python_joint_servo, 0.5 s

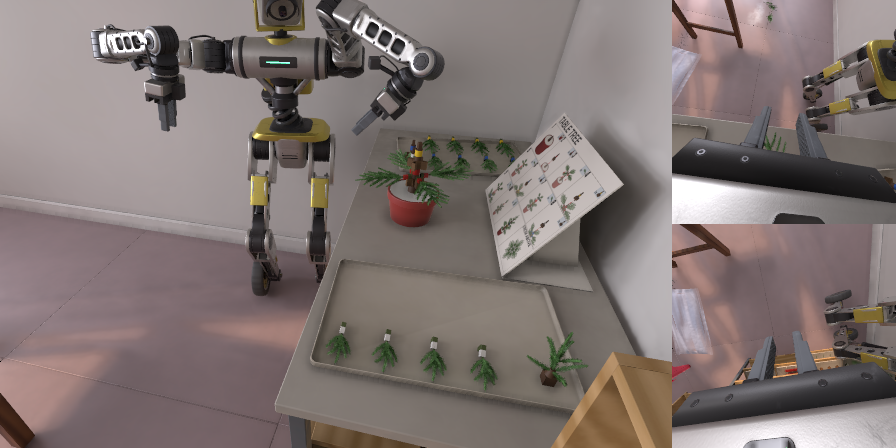R joints 107 54 -91 111 100 -107 -26, 396 -252 1015, -2 -16 -99, -99 12 0, 25. L joints 126 -9 129 79 -115 -109 26, 454 257 1045, -16 -66 -74, -97 24 0, 36. Torso joints 365. Base. Camera 1374 243 1376, -83 -4 -56, -5 100 1
right.servo_j([1.867, 0.936, -1.587, 1.939, 1.745, -1.862, -0.452])
right.gripper.move(0.025)
left.servo_j([2.191, -0.159, 2.251, 1.387, -1.999, -1.907, 0.457])
left.gripper.move(0.036)
torso.move(0.365)
base.move(0.000, 0.000, 0.000)

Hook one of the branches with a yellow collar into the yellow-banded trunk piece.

right.servo_j([1.866, 0.936, -1.587, 1.940, 1.744, -1.861, -0.451])
left.servo_j([2.238, -0.161, 2.195, 1.639, -2.152, -1.831, 0.115])
